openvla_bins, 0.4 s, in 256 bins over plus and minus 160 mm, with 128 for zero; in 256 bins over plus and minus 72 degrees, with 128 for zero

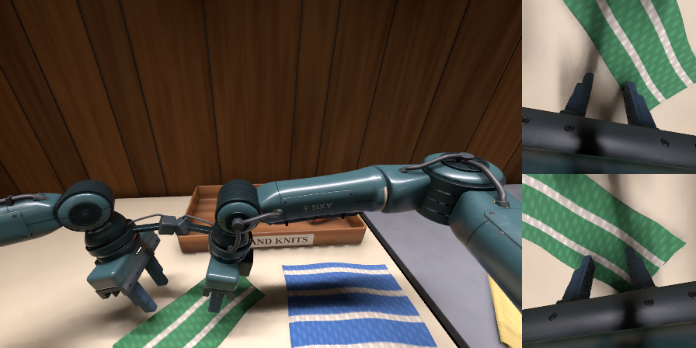R -83 224 401, -24 85 46, 0 -47 88, 42. L -201 224 400, 24 86 44, 0 46 -89, 41. Base. Camera 1212, 0 -88 -47

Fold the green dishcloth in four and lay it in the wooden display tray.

118 141 106 131 170 165 106 156 128 136 125 182 141 106 128 128 128
